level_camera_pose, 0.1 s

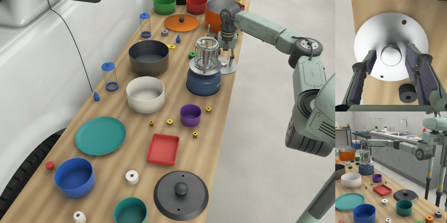R 261 823 1147, 0 100 0, -98 0 20, 54. Base. Camera 847, -1 71 70, 100 1 0
R565706537500600500402500520054 B500500500

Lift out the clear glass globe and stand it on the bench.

R565701537500600500402500519094
